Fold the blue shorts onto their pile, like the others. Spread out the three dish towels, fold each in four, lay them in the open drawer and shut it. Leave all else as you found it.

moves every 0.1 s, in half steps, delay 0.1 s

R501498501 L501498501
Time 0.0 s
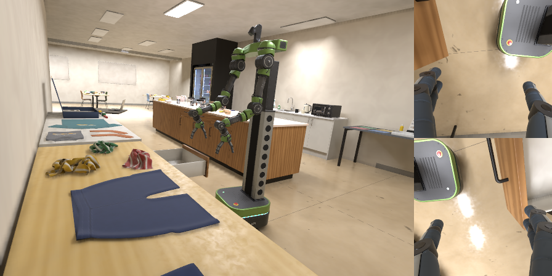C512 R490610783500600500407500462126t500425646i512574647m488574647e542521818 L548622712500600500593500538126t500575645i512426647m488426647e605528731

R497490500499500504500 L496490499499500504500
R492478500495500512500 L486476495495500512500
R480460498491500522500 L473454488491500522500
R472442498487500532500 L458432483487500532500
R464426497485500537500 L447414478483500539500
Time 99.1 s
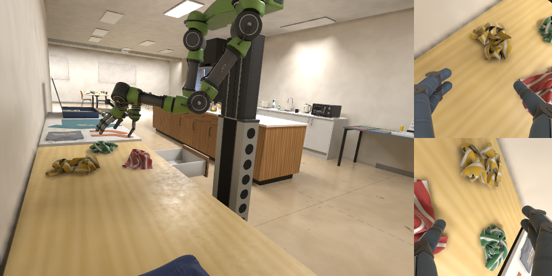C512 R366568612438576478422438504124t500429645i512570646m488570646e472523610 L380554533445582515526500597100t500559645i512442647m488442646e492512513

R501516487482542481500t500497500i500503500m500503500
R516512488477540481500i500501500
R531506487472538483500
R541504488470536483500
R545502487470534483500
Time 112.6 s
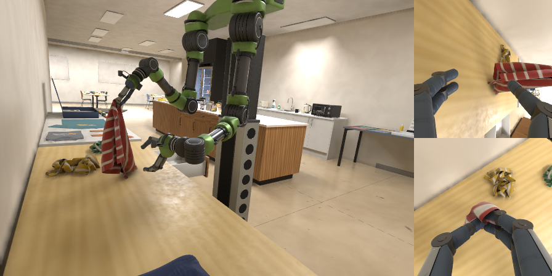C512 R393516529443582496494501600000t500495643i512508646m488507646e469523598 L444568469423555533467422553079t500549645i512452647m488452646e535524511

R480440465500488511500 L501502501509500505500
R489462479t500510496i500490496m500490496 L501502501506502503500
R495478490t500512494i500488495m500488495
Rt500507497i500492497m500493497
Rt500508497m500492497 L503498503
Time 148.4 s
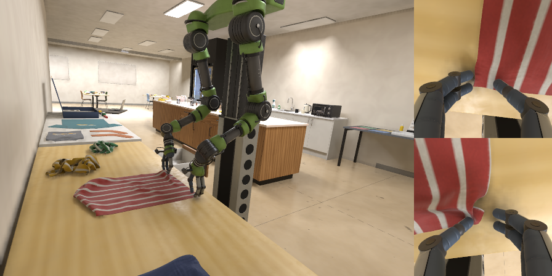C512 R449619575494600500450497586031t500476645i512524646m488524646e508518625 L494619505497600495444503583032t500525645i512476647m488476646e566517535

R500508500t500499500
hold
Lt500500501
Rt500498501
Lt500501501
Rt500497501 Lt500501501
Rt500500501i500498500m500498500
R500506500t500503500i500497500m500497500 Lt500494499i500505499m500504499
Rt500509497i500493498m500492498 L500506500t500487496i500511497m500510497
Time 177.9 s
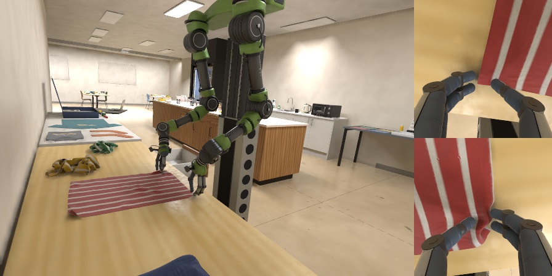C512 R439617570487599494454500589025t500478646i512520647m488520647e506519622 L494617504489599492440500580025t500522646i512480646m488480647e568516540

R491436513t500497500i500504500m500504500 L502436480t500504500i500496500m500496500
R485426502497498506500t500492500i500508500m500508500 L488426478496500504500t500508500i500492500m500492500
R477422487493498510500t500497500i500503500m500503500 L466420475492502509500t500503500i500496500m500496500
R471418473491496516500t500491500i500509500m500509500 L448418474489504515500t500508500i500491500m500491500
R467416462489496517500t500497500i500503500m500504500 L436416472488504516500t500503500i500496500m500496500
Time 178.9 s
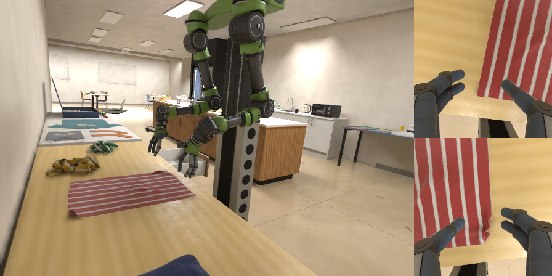C512 R430588563473595485452500587060t500460646i512538647m488538647e511516626 L479588495475595482442500581061t500540646i512462647m488462647e570515540

R458424454488496519500t500496500i500504500m500504500 L428424469488504516500t500504500i500496500m500496500
R452432448491496516500t500489500i500511500m500511500 L425434466489504515500t500511500i500490500m500490500
R447442446492498514500t500496500i500504500m500504500 L422442464492502512500t500504500i500496500m500496500
R442448444493498510500t500489499i500511499m500511499 L422448464493502510500t500511500i500489500m500489500
R441450443493498510500t500495499i500505499m500505499 L422450464493502510500t500504500i500495500m500495500
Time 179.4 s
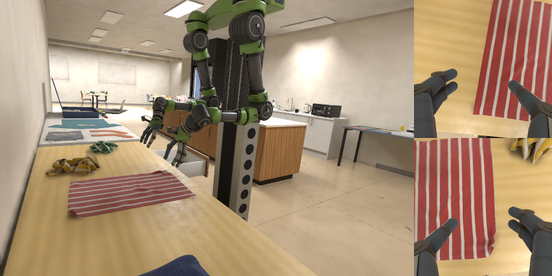C512 R420573553461589477449500586084t500449646i512550647m488550647e505519625 L463573488463590475444500583085t500552646i512450647m488450647e564518533

R441450443495498509500t500489500i500512500m500512500 L422450464493502510500t500511500i500489500m500489500
R442450442493498510500t500496500i500504500m500504500 L423450462493502510500t500505500i500495500m500495500
R444450443493498510500t500490500i500510500m500510500 L423450462493502510500t500511499i500489499m500489499
R442450444493498510500t500496500i500504500m500504500 L423450462495502509500t500505499i500495499m500495499
R442450444495498509500t500489500i500511500m500511500 L422450464495504509500t500510500i500490500m500490500
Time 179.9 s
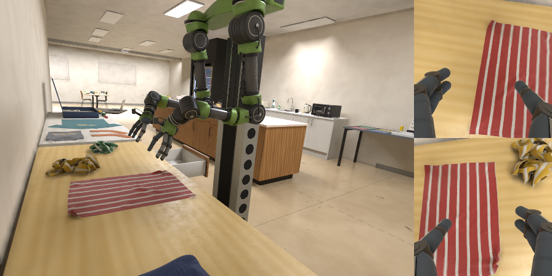C512 R409564543456586474448500586106t500438646i512561647m488561647e495521620 L449564481458586472445500584107t500563646i512438647m488438647e556521527

R444452446495498509500t500496500i500504500m500504500 L425450464495502509500t500504500i500496500m500496500
R451458453495498509500t500492500i500508500m500508500 L435458470495502509500t500507500i500493500m500493500
R462466462 L449466475496502507500
R478478477496498504500 L470478486
hold
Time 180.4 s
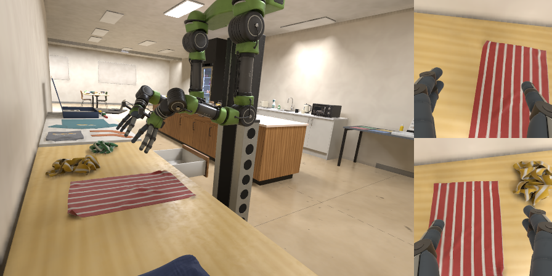C512 R397555532452582470447500585126t500425646i512574647m488574647e484523613 L434555474452583470447500585126t500574646i512426646m488426647e543524519

L499494499499500501500
R501496501 L501498501
L501498501
hold
R499500499t500502500i500499500m500499500 L499500499t500499500i500501500m500501500
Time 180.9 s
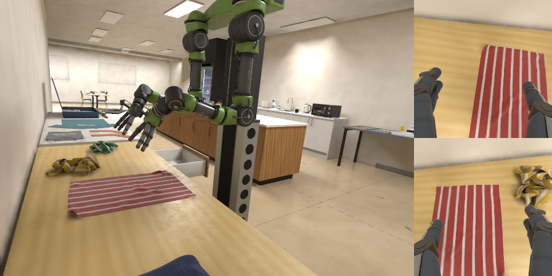C512 R396554531451582469447500585126t500425646i512574647m488574647e483524612 L432554474452582470447500585126t500575646i512426646m488426647e542524518

R489500498501500499500t500506502i500496501m500496501 L490500493t500495502i500504502m500504502
R474500495503502497500t500503500i500497500m500497500 L477500487501500499500t500497500i500503500m500503500
R454502491504502496500t500503499i500496499m500496499 L458502478503500494500t500496500i500504500m500504500
R436502487504502493500t500506499i500494499m500493499 L439502469504500493500t500494499i500507499m500506499
R423504484505502491500t500503499i500497499m500497499 L428504464505500491500t500497499i500503499m500503499
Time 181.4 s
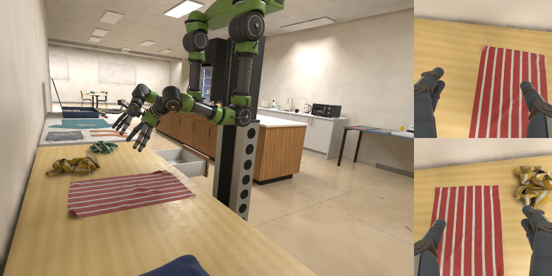C512 R392554530453583471447500585122t500430646i512569647m488569647e478524608 L428554471453583470447500585121t500570646i512431647m488431647e536524515

R419504482505502491500t500507500i500493500m500496500 L422504461505500491500t500494499i500506499m500506499
R417504484505502491500t500504500i500495500m500495500 L422504461505500491500
R420502484505502491500t500508500i500492500m500491500 L425502461505500491500t500492500i500508500m500508500
R420502484505502491500t500503500i500498500m500498500 L426500462507500493500
R420502484505502491500t500512501i500491501m500492501 L426500462507500493500t500491500i500509500m500509500
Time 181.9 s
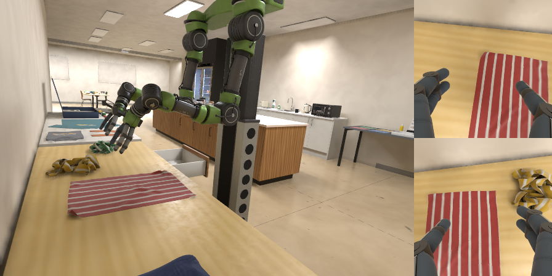C512 R376556527458587474448500586103t500440646i512559647m488559647e462522599 L413556464458587473447500585103t500560645i512441646m488441646e518521505

R419502482505502491500t500505500i500494500m500495500 L425502461505500491500t500495500i500506500m500505500
R419502482505504491500t500510500i500489500m500489500 L423504459505500491500t500492500i500508500m500508500
R417502484504504493500t500508499i500490499m500490499 L423504459505500491500
R419504482505504491500t500505500i500496500m500496500 L423502459505500491500t500491500i500509500m500509500
R419504482505502491500t500516499i500488500m500488500 L425502461504500493500t500495500i500506500m500505500
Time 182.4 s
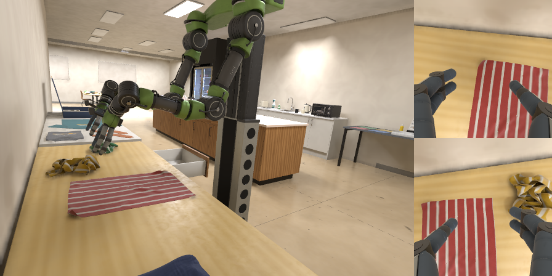C512 R361557524462590478450500587081t500451646i512548647m488549647e449517593 L399557457463590477447500585084t500551645i512450646m488450646e504515497

R421502482507502493500t500504500i500495500m500495500 L426500462504500493500t500495500i500505500m500505500
R431500486505502494500t500504500i500495500m500495500 L438502467505500494500t500495500i500505500m500505500
R447500490t500504500i500498500m500498500 L451500474504500496500t500495500i500505500m500505500
R467498494t500511498i500493499m500493499 L471498484503500497500t500495500i500505500m500505500
Rt500501500i500497500m500497500 Lt500495500
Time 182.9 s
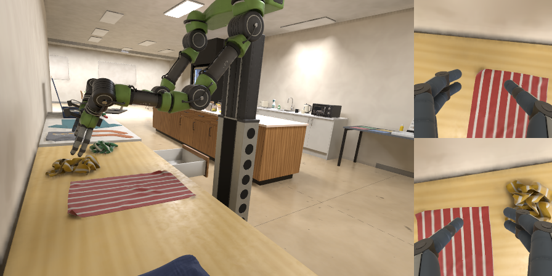C512 R345558520467593482451500587062t500462646i512540647m488541647e432508585 L384558449468593480447500585066t500542645i512459646m488459646e487503487

R499496501500500500500t500497500i500499500 L499496499t500487498i500510499m500510499
Lt500496500i500503500m500503500
R504498501 Lt500503500i500499500m500499500
Lt500506501
hold
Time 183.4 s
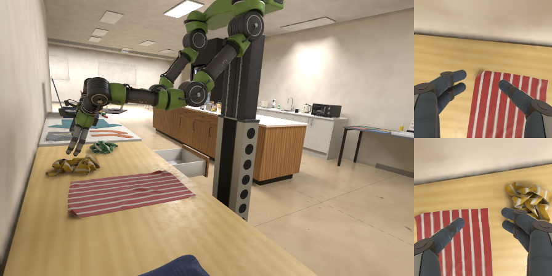C512 R344557520467593482451500587060t500461645i512537647m488539647e431507585 L383558449468593480447500585053t500535645i512465646m488464646e486502487

hold
hold
hold
R504498501
hold
hold
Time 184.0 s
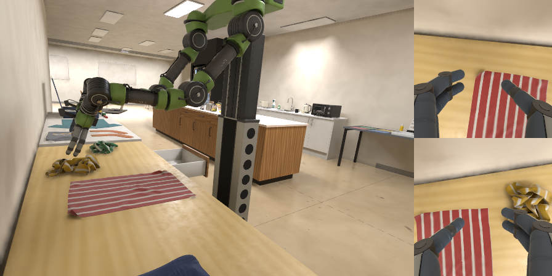C512 R344558520467593482451500587060t500461645i512537647m488539647e431507585 L383558448468593480447500585059t500539646i512463646m488462646e486502487

R503498500
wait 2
R503500500 L503502500
R504508501e494506497 L503510500e494506497
R503520503e494518497 L501522501e494518497
R501536501e494534497 L501536501e494536497
R501550501e494546497 L501548501e494546497
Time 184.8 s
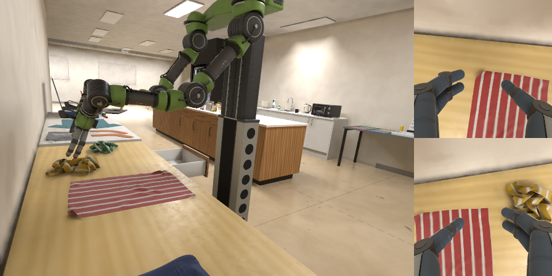C512 R344560520467593482451500587060t500461645i512537647m488539647e432509585 L383560448468593480447500585059t500539646i512463646m488462646e486503487

R501564501e494552497 L501562501e496552496
R503568500e494554497 L503568500e496554496
R503564500e494554497 L504564501e497554497
R503558500e494554497 L504560501e497554497
R503552500e494554497 L503554503e497554497
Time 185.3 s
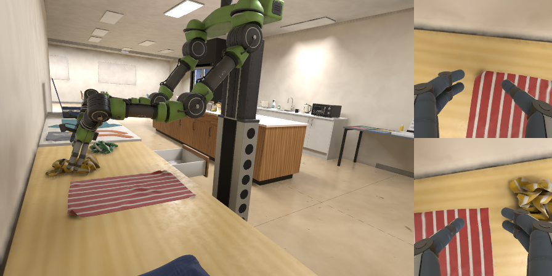C512 R344573520467593482451500587060t500461645i512537647m488539647e431521585 L383573448469593480447500585059t500539646i512463646m488462646e486516487

R501554501e494554497 L501554501e494554497
R501556501e494554497 L501554501e494554497
R501556501e494554497 L501556501e494554497
R501558501e494554497 L503556500e496554496
R503556500e494554497 L503556500e496554496
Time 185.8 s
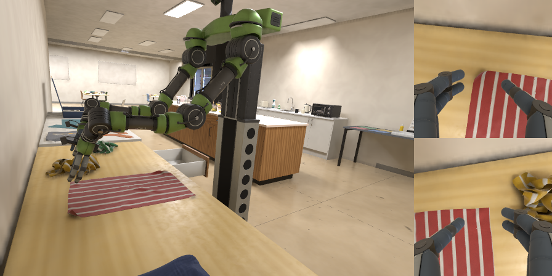C512 R344583520467593482451500587060t500461645i512537647m488539647e431530585 L383584448468593480447500585059t500539646i512463646m488462646e486525487

R504556501e494554497 L503556500e496554496
R504552501e494554497 L503554500e496554496
R503554503e494554497 L501554501e496554499
R501554501e494554497 L501554501e496554499
R501556501e494554497 L501556501e496554499
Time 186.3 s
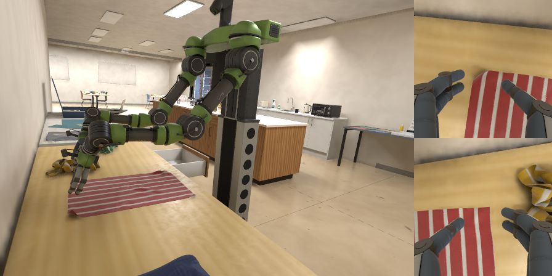C512 R344595520467593482451500587060t500461645i512537647m488539647e431542585 L383595448468593480447500585059t500539646i512463646m488462646e486536487

R501554501e494554497 L501554501e497554497
R503548500e494554497 L501548501e497554497
R503536500e494546497 L503534500e497546497
Re494530497 L504520501e497530497
hold
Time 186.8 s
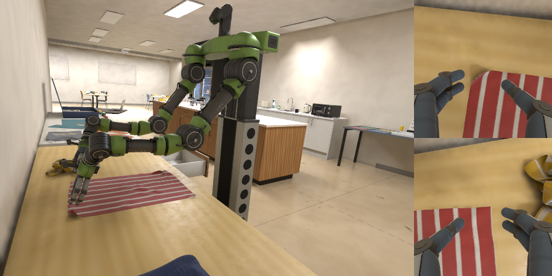C512 R344604520467593482451500587060t500461645i512537647m488539647e431553585 L383605448468593480447500585059t500539646i512463646m488462646e486548487

hold
hold
L501500501
hold
R501500501
Rt500501500i500499500m500498500 Lt500498500i500501500m500502500
